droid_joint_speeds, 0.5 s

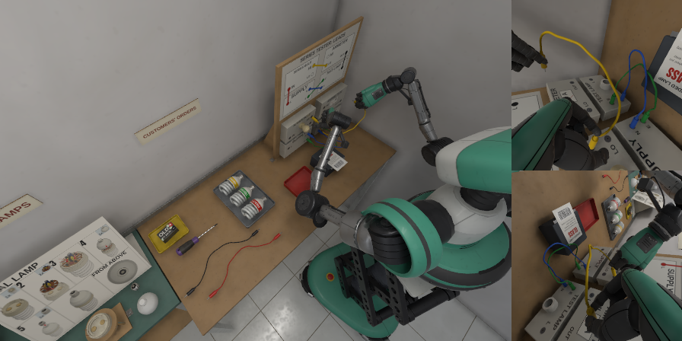R joints 52 14 -11 89 51 -97 -96, 607 -141 264, 66 0 -75, -25 94 -22, 2, tips 15 33 124, 16 55 125, 7 45 62, -10 43 56, -22 42 51. L joints 52 18 -41 97 27 -77 -46, 607 55 213, 62 36 -70, -30 93 22, 9, tips 14 -30 124, 15 -64 125, 6 -44 74, -10 -40 66, -22 -39 60. Torso joints 291. Base. Camera -30 591 1053, 52 -18 -84, -38 -92 -4

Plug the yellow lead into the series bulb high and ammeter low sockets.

[0.01, 0.00, -0.01, -0.02, 0.00, 0.01, -0.01, 1.00, 0.000, 0.000, 0.000, 0.000, 0.000, 0.000, 0.000, 0.000, 0.000, 0.000, 0.000, 0.000, 0.000, 0.000, 0.000, 0.06, -0.04, 0.00, -0.14, 0.03, 0.05, -0.05, 0.92, 0.000, 0.000, 0.000, -0.001, -0.001, -0.001, 0.000, 0.000, 0.000, 0.000, 0.000, 0.000, 0.000, 0.000, 0.000, 0.000, -0.001, 0.000, 0.000]
